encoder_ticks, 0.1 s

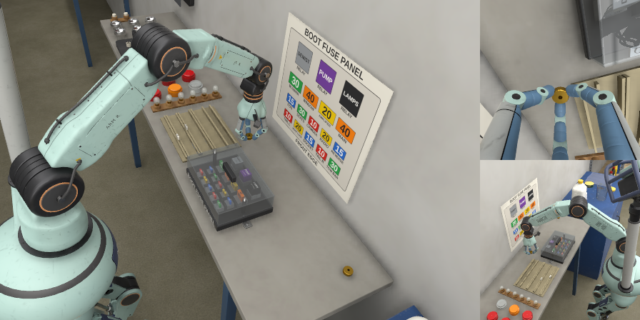R joints -16 41 73 -3 58 -115, 577 163 942, 1 0 -100, -68 74 -1, 20, tips 0 -18 146, 16 9 146, -15 9 147. Torso joints 278. Base. Camera 61 -675 1753, 37 63 -69, 89 -44 7
1870,2518,2876,2016,2705,734,20,0,-18,146,16,9,146,-15,9,147,278,0,0,2048

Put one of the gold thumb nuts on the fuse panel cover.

1869,2485,2894,2016,2726,666,5,0,-7,141,2,2,139,0,-1,139,278,0,0,2048
